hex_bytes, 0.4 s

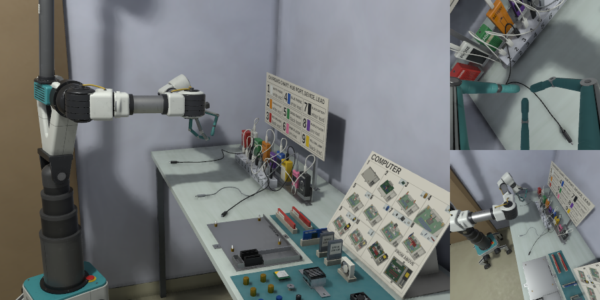R -52 696 2248, 47 88 5, -78 44 -44, 23, tips 0 -18 168, 16 9 168, -16 9 167. Base. Camera 796, 0 31 95, 100 -1 0

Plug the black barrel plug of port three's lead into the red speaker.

73EABC81C4D16BF7FADD4800800800800800800800800800800800800
